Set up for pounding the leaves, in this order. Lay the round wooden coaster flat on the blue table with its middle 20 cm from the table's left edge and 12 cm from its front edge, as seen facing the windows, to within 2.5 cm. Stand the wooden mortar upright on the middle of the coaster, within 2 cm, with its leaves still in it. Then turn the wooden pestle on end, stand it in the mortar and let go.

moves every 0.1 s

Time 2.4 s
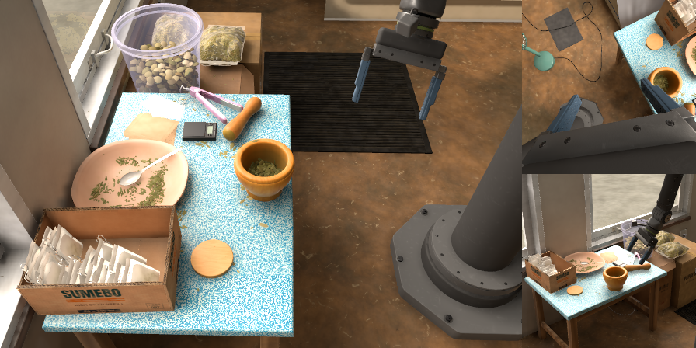C549 R560639407477585453404489527110

hold
R491505497
R477514491501500501500
R464522486502504501500
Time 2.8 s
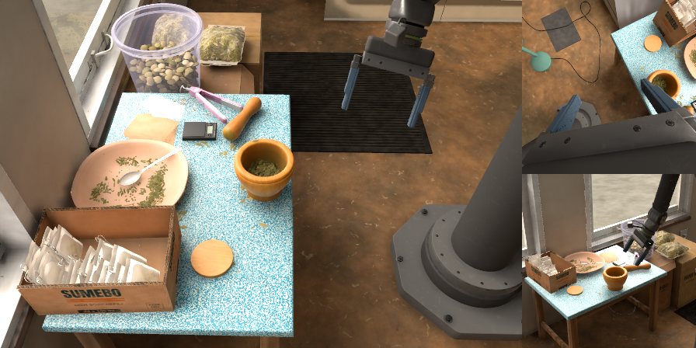C549 R555642406477585453404488527110

R454527484503511500500
R449530483504518499500
R447531482504523499500
R446530482504525500500
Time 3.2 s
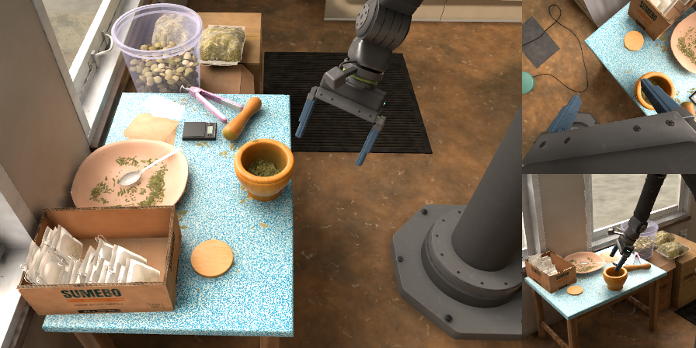C549 R531657397466588467416487552110

R446531483503527500500
R446530483502529500500
R446530483500530500500
R445530482498530500500
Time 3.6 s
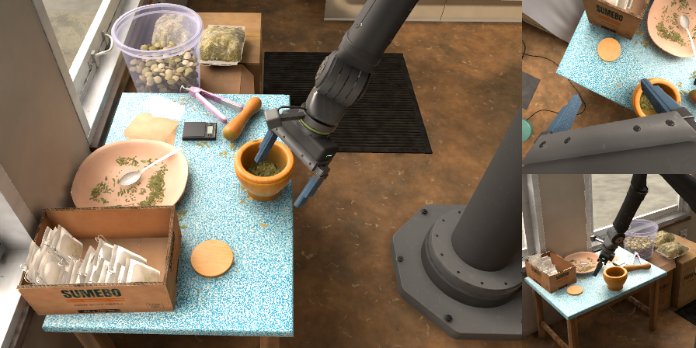C549 R511669391458589483440487579110

R445529482497530501500
R446528483496530501500
R447529483494530501500
R451534483493527502500
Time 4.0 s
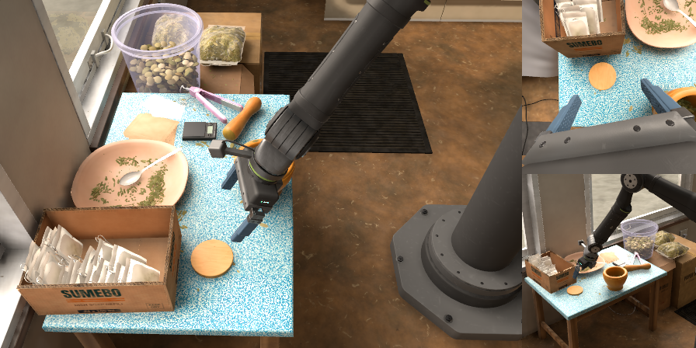C549 R485684382453588499486494599110

R457538484493521503500
R469538490495514503500
R485533496497507502500
R494522498
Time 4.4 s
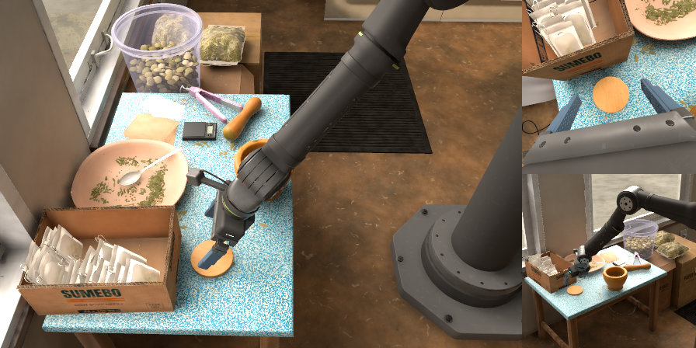C549 R475700378451587502504500600110

R498509500
hold
hold
R500502499
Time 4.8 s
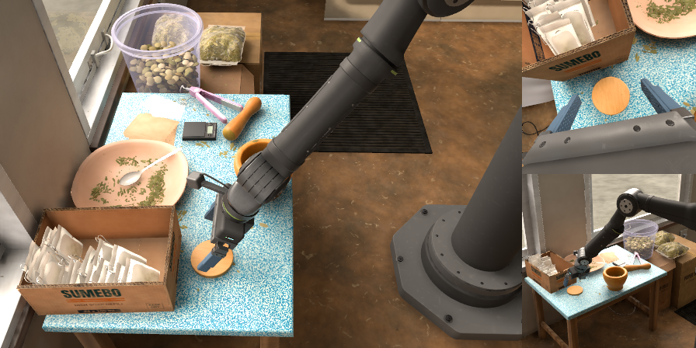C549 R475701378450587502504500600110

R502513498
R503523497
R502524497
R501520498
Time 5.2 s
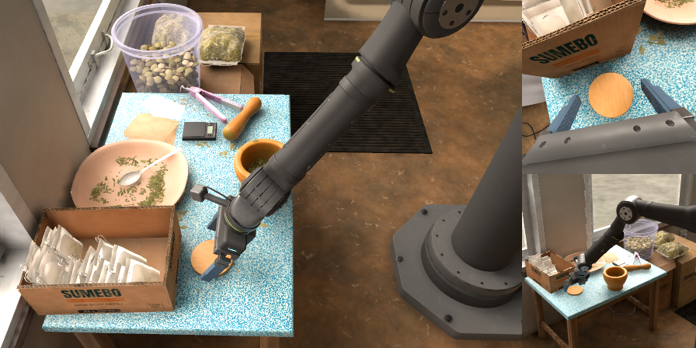C549 R475709377450587502504500600110

R501515499
R500510500
R500505500
hold
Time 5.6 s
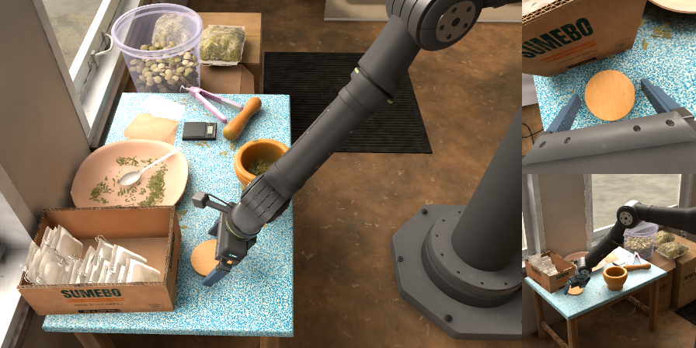C549 R476714377450587502504500600110

R500500500
hold
R500500500500500500460
R500500500500500500460
R500500500500500500460
hold
R500500500500500500460
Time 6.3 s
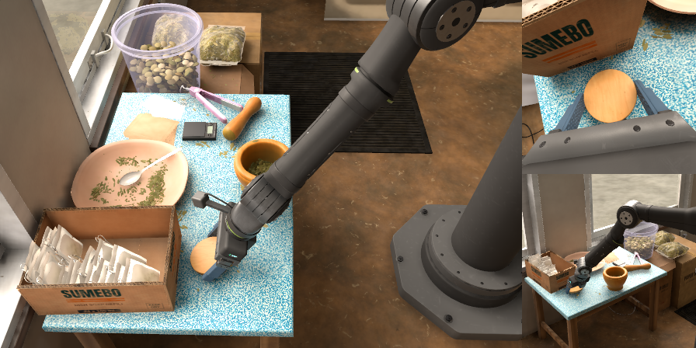C549 R476713377450587502504500600088

R501502501501500500490
R500498500500500500490
R500488500500500500490
R502477503
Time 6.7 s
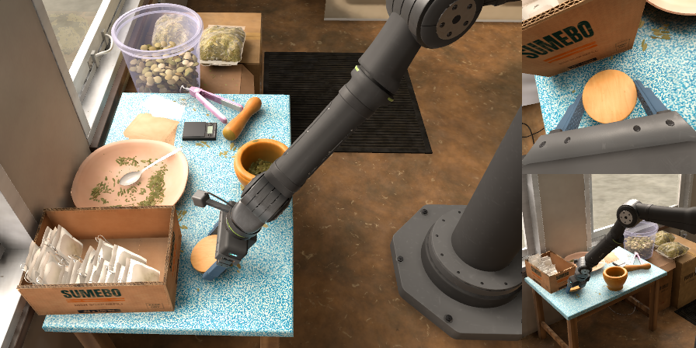C549 R476712377450587502504500600087

R511473511500501500500
R521479520500502499500
R524491523500502499500
R524504522500502500500
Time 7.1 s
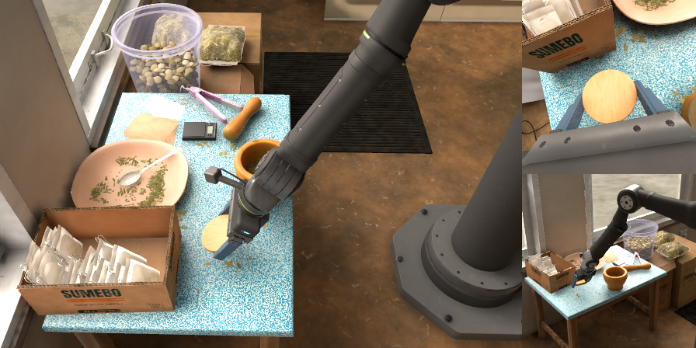C549 R483703384450587503506500600087

R517517516500502500500
R509523509
R504519504
R501511501
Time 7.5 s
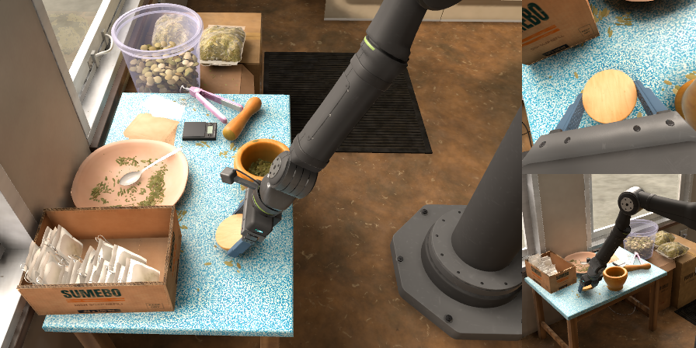C549 R488711389450587504507500600087

R500507500
R499505500
R500503500
hold
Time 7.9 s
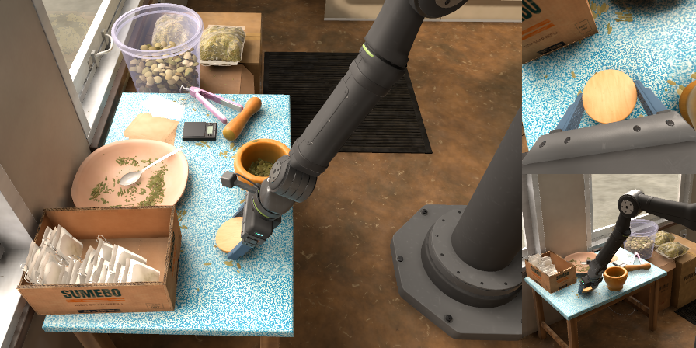C549 R488713389450587504507500600087

hold
hold
hold
R500500500500500500523
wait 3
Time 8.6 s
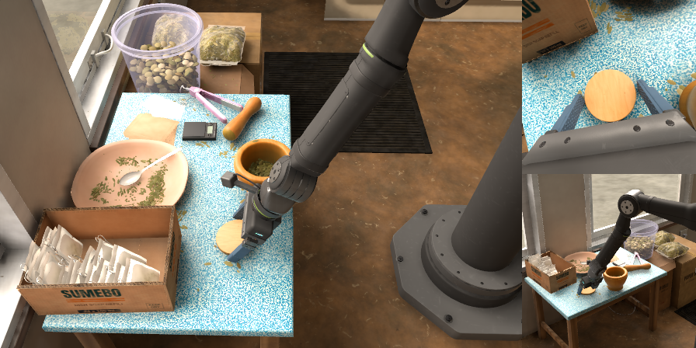C549 R488713389450587504507500600108

hold
hold
R500491500
R500475500
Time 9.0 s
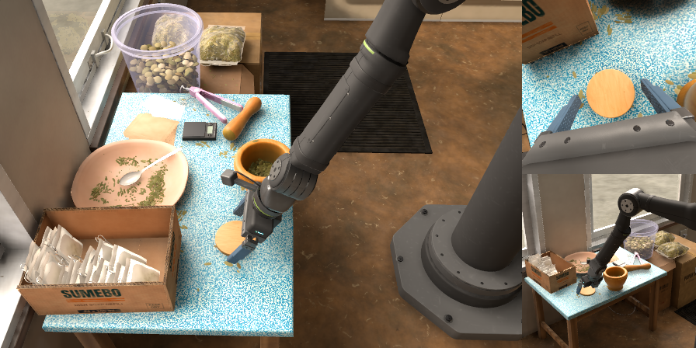C549 R488710389450587504507500600110

R500459500501494500500
R503449501502484500500
R508445507503475500500
R516450515505471500500
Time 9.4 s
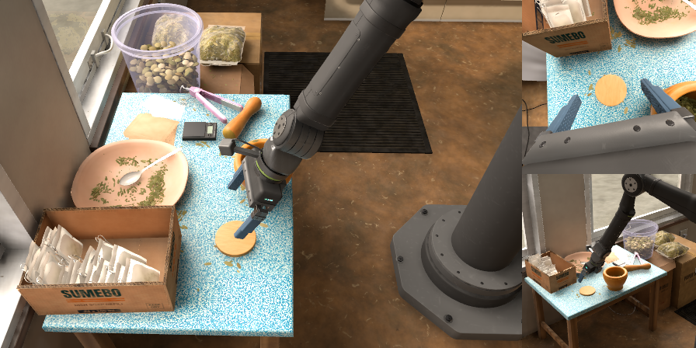C549 R490688391450586493480496598110

R521463520504473499500
R524478522503478499500
R525488524503481499500
R525491525502482500500
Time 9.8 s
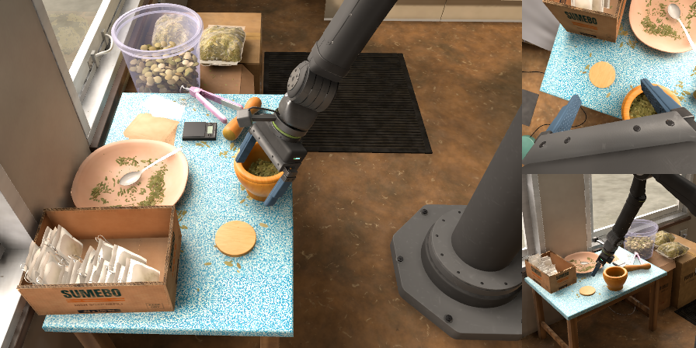C549 R500679401456588482449492586110

R530495530501482501500
R535500535502481500500
R529510529501486499500
R518518517500494498500
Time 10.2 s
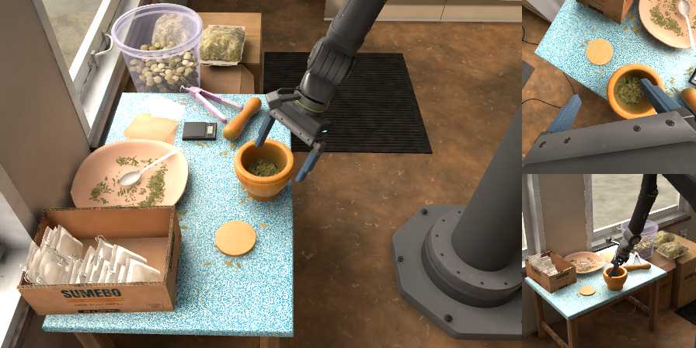C549 R513681413461588474431491572110

R508515507
hold
R500501500
hold
R500502500500500499460
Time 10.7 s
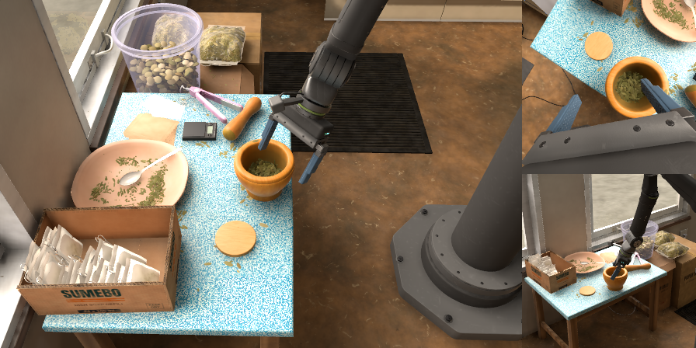C549 R514683415462589474431491572110

R500513501500500499460
R500525501500500500460
R500528500
R500523500501500500460
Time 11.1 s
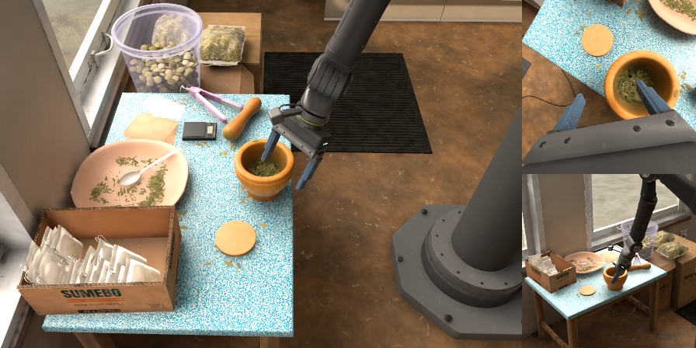C549 R514692415462589474431492572082

R500516500501500500464
R500511500
R499506500
hold
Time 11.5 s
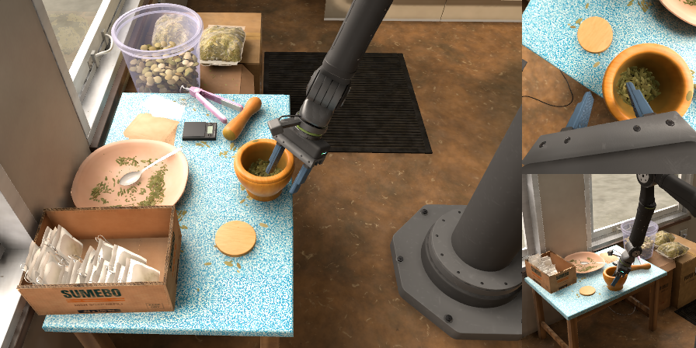C549 R514697415462589475431491572051

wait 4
R500500500500500500460
R500500500500500500460
R500500500500500500460
hold
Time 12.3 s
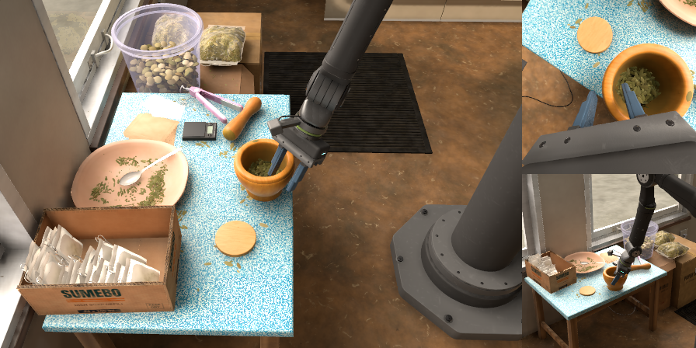C549 R514697415462589475431491572046

hold
R500500500500500500471
hold
hold
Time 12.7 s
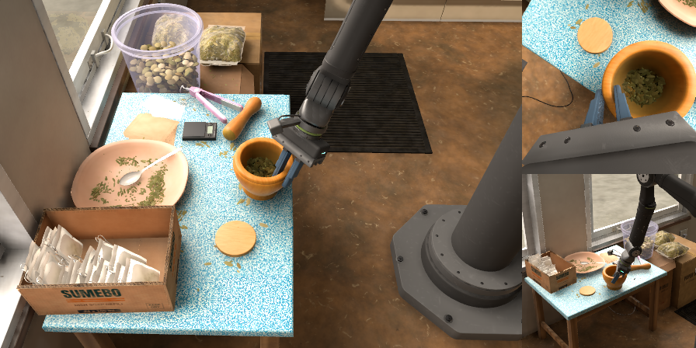C549 R514697415462589474431491572019

R501497501
R501486500
R496475494500499501500
R491467484500497501500
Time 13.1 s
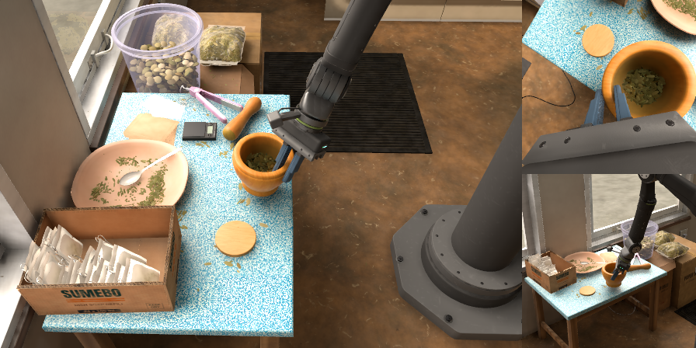C549 R513690413463589474430492571019

R488471473500495501500
R484481463501493501500
R482491456501492501500
R481496454500491501500
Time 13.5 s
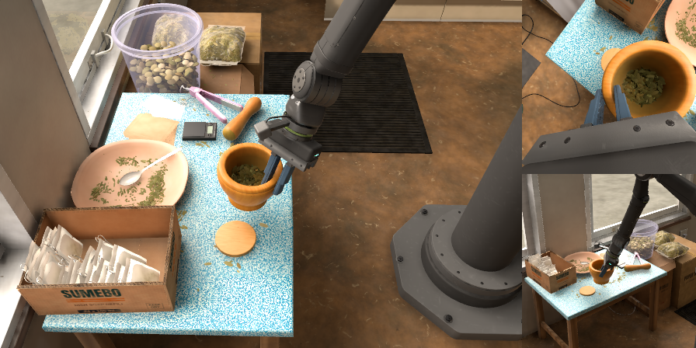C549 R507683396466589470423492563019

R482500457500492501500
R484503460500493501500
R488505471500495501500
R492509484
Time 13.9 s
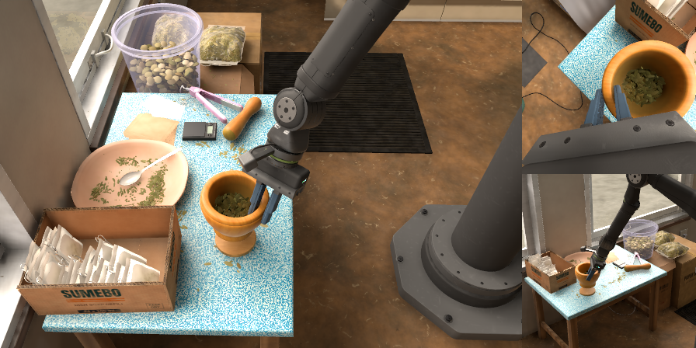C549 R501686381469589466417492555019

R496510493
R499505498
hold
hold
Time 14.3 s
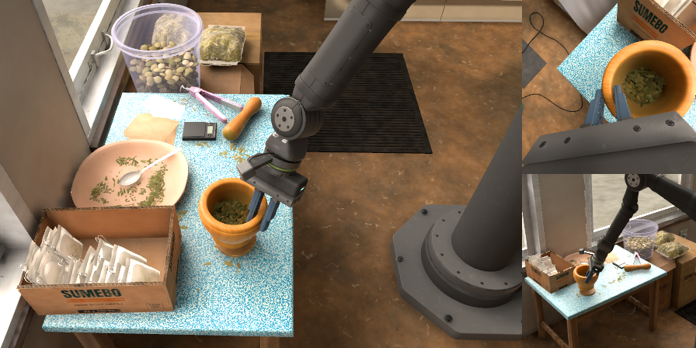C549 R500688380469589466417492556019

R499498501501500502500
hold
hold
hold
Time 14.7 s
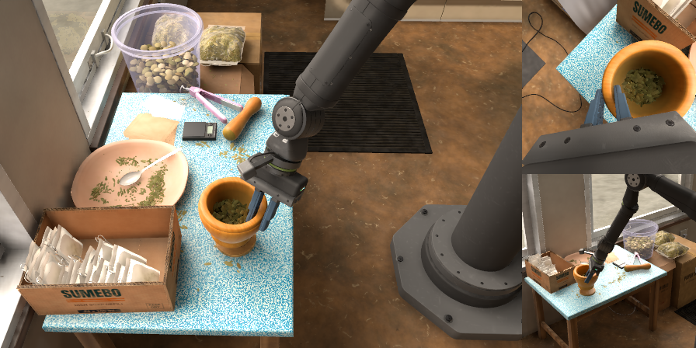C549 R500688380468589467417491555019

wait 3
R499498500
hold
hold
R499499500
hold
hold
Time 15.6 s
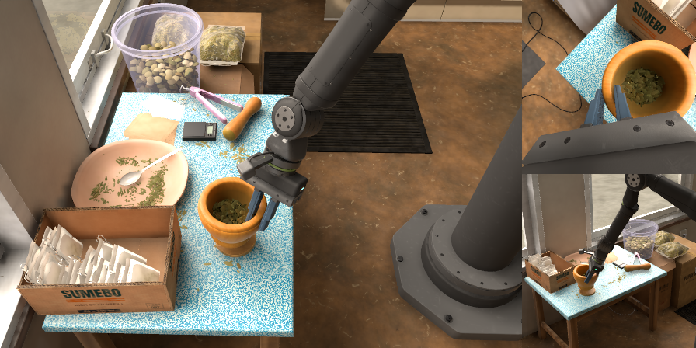C549 R500688380468589467417491556019

hold
hold
R500502500500500498500
R500505501501500495500
R501506501502500493500
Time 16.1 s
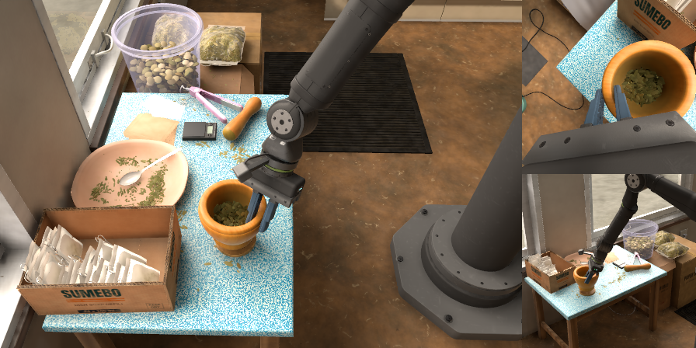C549 R500690380474591467417496556019

R501506501502500494500
R500505501501500497500
R499504501
R500503500
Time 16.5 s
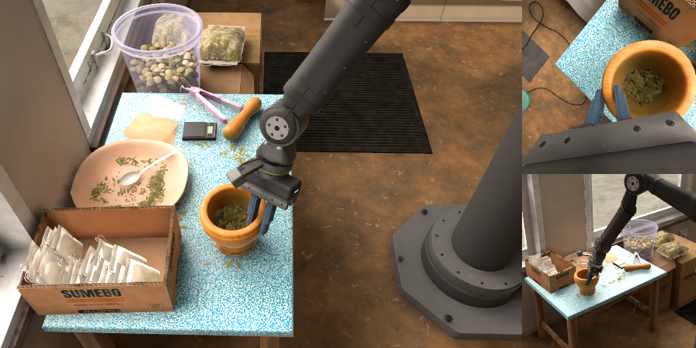C549 R501693380478592468417500556019

R500503500
hold
hold
hold
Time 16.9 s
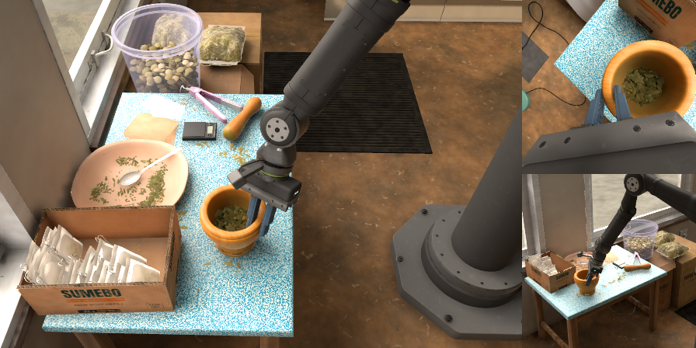C549 R500693380478592468417499556019

hold
R501500500
hold
hold
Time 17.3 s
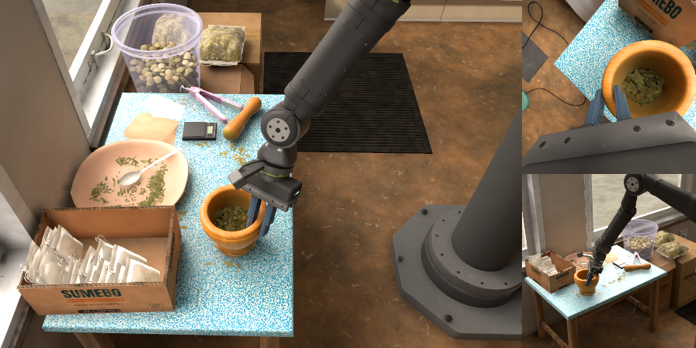C549 R501693380478592468417499556019

hold
hold
hold
R501501500500500499528
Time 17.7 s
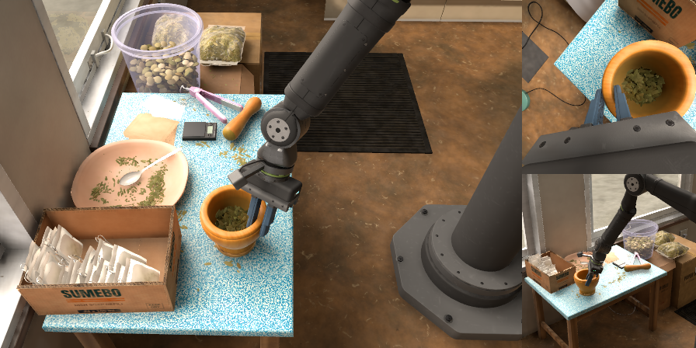C549 R501693380478592468417499556019

hold
hold
hold
hold
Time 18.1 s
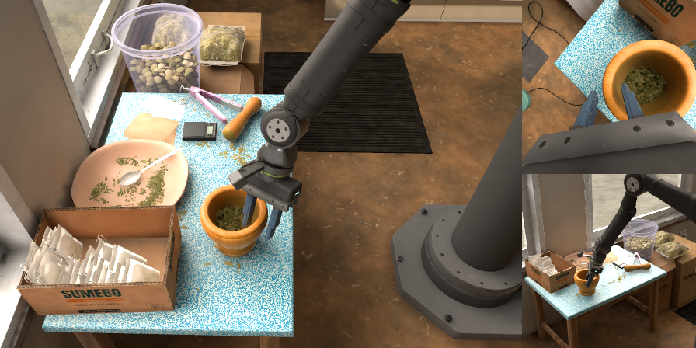C549 R501694380478592468417500556047

hold
R499491501
R499475503
R499467515500501500500
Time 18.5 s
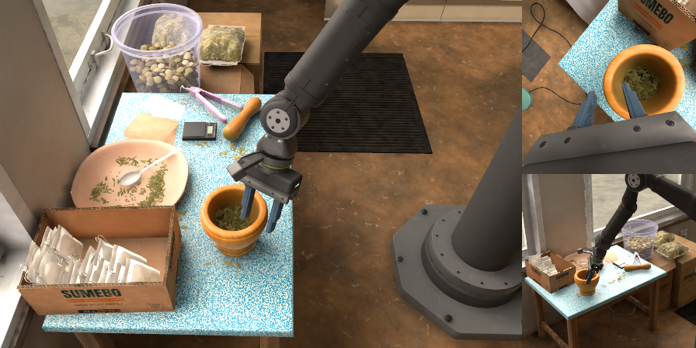C549 R501689381478592468417500556047

R498469535500503500500
R498480551500503499500
R497492558
R497501560500499499500
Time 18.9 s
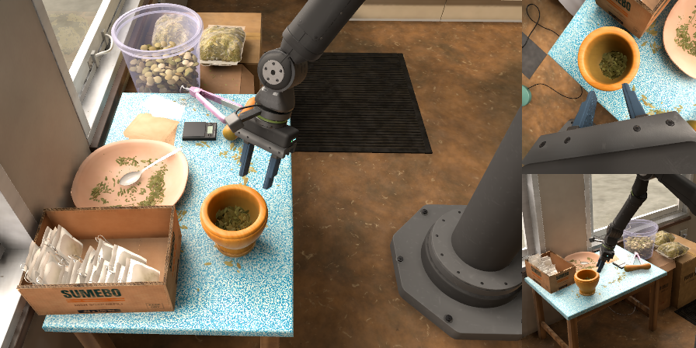C549 R500679404478592469419500558047

R497505563500498499500
R497506562500497500500
R497505560499496502500
R497505560499496503500
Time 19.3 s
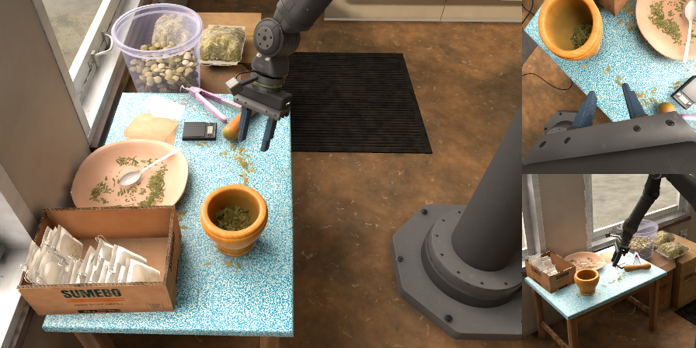C549 R498682431478592467416500554047

R497505562499496503500
R496505562499496504500
R496505563500497505500
R496506560500497506500
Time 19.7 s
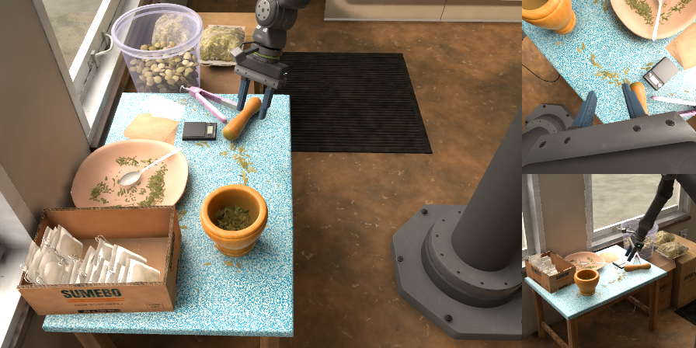C549 R497684459474590464413495549047

R496507560500496506500
R496511558501497506500
R496518555501499506500
R497524541
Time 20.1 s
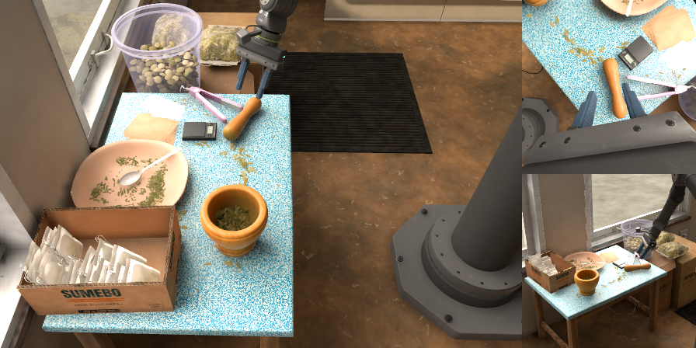C549 R495690483468588464412487546047

R499527522
R499522506
R500510501
R500502500
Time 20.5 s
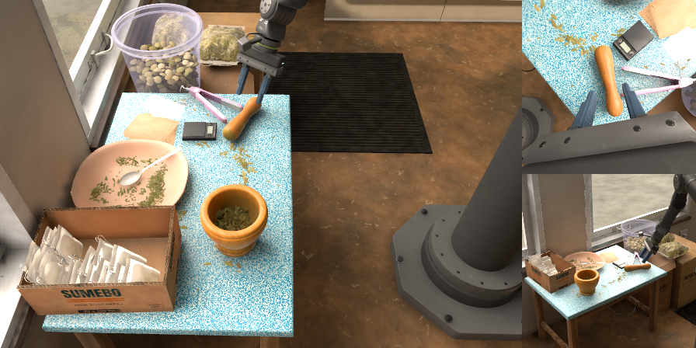C549 R495697487468588464412487546047

hold
hold
R498515500
R497530500500501501500
R497532500
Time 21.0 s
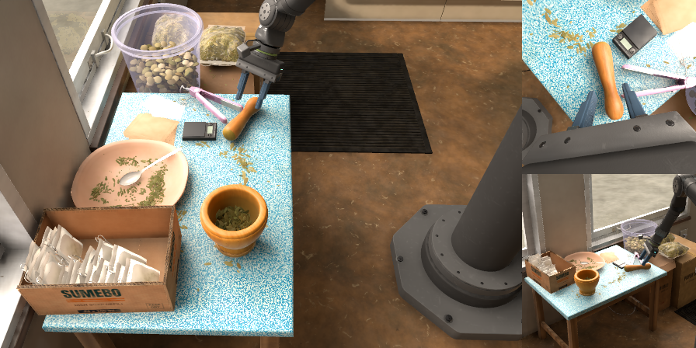C549 R494704487467587464413486546047

R497526501
R498517501
R499511500
R499506500
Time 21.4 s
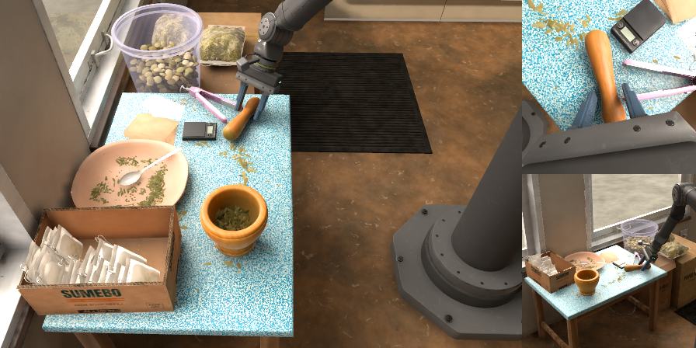C549 R493712487467587464413486547047

hold
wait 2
R500500500500500500460
R500500500500500500460
R500500500500500500460
